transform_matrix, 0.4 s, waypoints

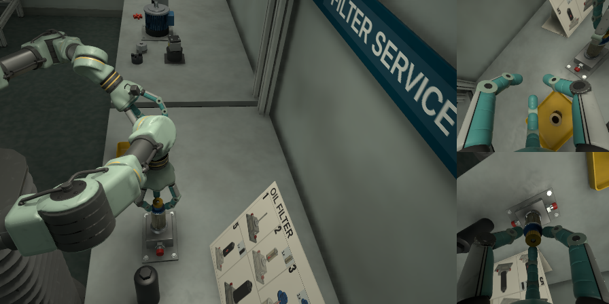R 523 9 163, -1 0 -100, 84 55 -1, 37, tips 0 -27 146, 23 13 147, -23 13 147. L 533 227 251, 68 -30 -67, -41 -91 0, 40, tips 0 28 147, 25 -14 147, -24 -14 146. Base. Camera 521 -607 931, 20 70 -68, 98 -19 10
right matrix: -0.548 0.836 -0.007 0.523 0.836 0.548 -0.001 0.009 0.003 -0.006 -1.000 0.163; gripper: 0.037; thumb: 0.000 -0.027 0.146; index: 0.023 0.013 0.147; middle: -0.023 0.013 0.147
left matrix: 0.611 -0.407 0.679 0.533 -0.271 -0.913 -0.304 0.227 0.744 0.001 -0.668 0.251; gripper: 0.040; thumb: 0.000 0.028 0.147; index: 0.025 -0.014 0.147; middle: -0.024 -0.014 0.146
base: 0.000 0.000 0.000

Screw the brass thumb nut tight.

right matrix: -0.547 0.837 -0.007 0.523 0.837 0.547 -0.001 0.009 0.003 -0.006 -1.000 0.163; gripper: 0.022; thumb: 0.000 -0.018 0.146; index: 0.016 0.009 0.147; middle: -0.016 0.009 0.147
left gripper: 0.041; index: 0.026 -0.015 0.147; middle: -0.025 -0.014 0.146
